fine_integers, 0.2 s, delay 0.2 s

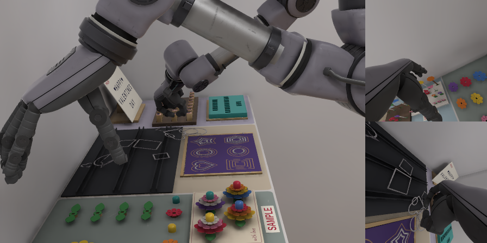R 188 -542 76, -35 -26 -90, 66 -75 -4, 0, tips 16 36 109, 22 57 110, 5 43 74, -11 40 66, -27 38 60. L 394 281 283, 0 0 -100, -100 0 0, 96, tips 15 12 123, 26 -105 124, 5 -106 125, -16 -106 122, -40 -102 103. Base. Camera 315 870 500, -9 -95 -30, -99 12 -7
18849,-54156,7554,27523,10472,-6600,0,1556,3607,10860,2172,5656,10967,500,4346,7421,-1131,4023,6625,-2708,3782,5954,39359,28137,28275,22214,-22194,11,9600,1502,1198,12309,2592,-10543,12443,500,-10620,12530,-1612,-10636,12167,-3973,-10203,10318,0,0,0

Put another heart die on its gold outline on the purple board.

20011,-60416,3879,28322,6091,-1573,47,1563,3610,10868,2167,5667,10975,500,4323,7346,-1137,3963,6579,-2709,3776,5956,39373,28137,28278,22226,-22194,2,9600,1500,1198,12308,2592,-10543,12443,500,-10620,12530,-1612,-10636,12167,-3973,-10203,10318,-1,-7,0
